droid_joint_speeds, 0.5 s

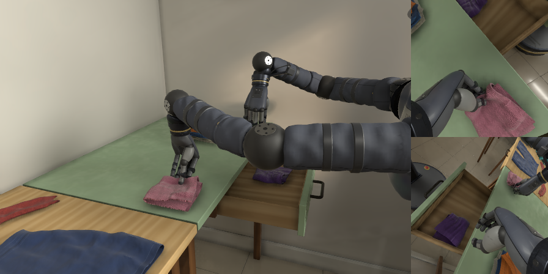R joints 84 46 -64 93 99 -98 -38, 514 -216 901, -2 -31 -95, 5 95 -31, 24, tips 15 27 125, 20 66 126, 4 67 126, -13 67 121, -27 69 109. L joints 85 11 -69 44 75 -98 -60, 656 146 822, 1 55 -84, 2 84 55, 4, tips 14 -33 126, 22 -52 126, 1 -52 126, -12 -47 122, -28 -49 110. Torso joints 517. Base. Camera 284 823 1201, 38 -87 -31, -92 -39 -4

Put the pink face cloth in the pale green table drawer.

[-0.01, 0.00, 0.00, 0.00, -0.01, 0.01, 0.00, 0.75, 0.000, 0.000, 0.000, 0.000, 0.000, 0.000, 0.000, 0.000, 0.000, 0.000, 0.000, 0.000, 0.000, 0.000, 0.000, 0.16, 0.04, 0.07, 0.00, 0.13, -0.12, 0.00, 1.00, 0.000, -0.002, 0.000, 0.000, 0.000, 0.000, 0.000, 0.000, 0.000, 0.000, 0.000, 0.000, 0.000, 0.000, 0.000, 0.005, 0.000, 0.000, 0.000]
